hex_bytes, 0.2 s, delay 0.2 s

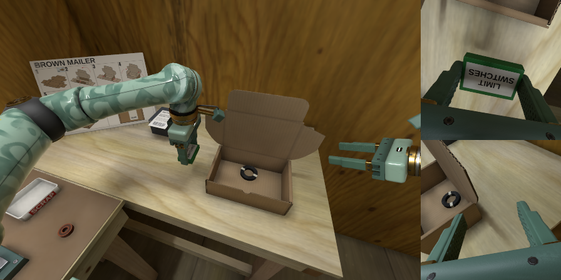R 347 330 309, -59 50 64, 74 0 68, 66. L -63 365 349, 1 100 2, -26 2 -96, 69. Base. Head 16 42. Camera 479, 0 68 74, 100 0 0

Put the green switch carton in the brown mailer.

800800800800800800677A217DF83F7EF7FA82463B800800800800800
